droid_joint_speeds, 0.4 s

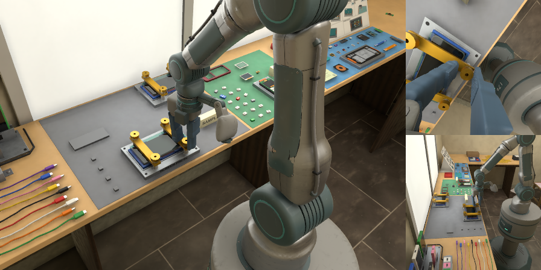R joints 26 9 132 -1 42 -108, 348 -161 59, -6 1 -100, -99 12 6, 32. Torso joints 38. Base. Camera 22 474 760, 30 -67 -68, -88 -47 6

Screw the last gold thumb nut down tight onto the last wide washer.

[0.00, 0.00, 0.01, -0.10, -0.09, -1.74, 0.83, 0.000, 0.000, 0.000, 0.000]
